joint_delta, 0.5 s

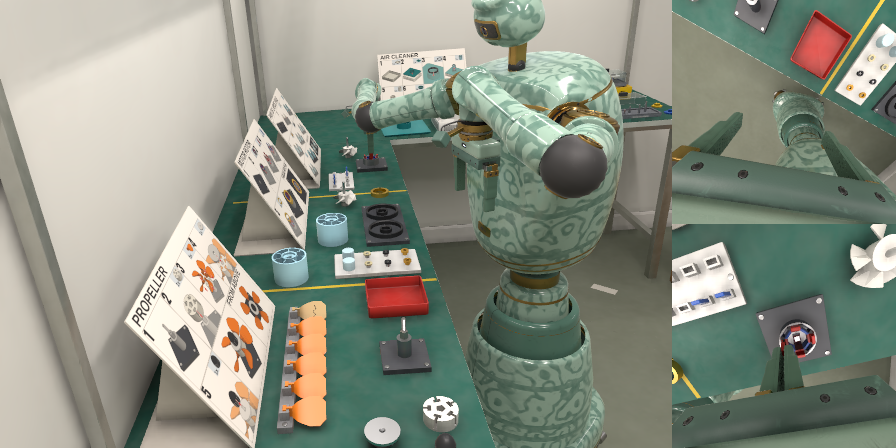R joints 77 39 94 74 -31 -116 -57, 199 -738 74, 0 0 -100, -30 -95 0, 4. L joints 112 53 -73 144 -107 124 -129, 291 191 260, 0 0 -100, 0 -100 0, 110. Torso joints 278. Base. Camera 821 1161 716, -22 -88 -42, -96 27 -7

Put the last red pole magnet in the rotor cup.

R492499507494502508501496 B500500500
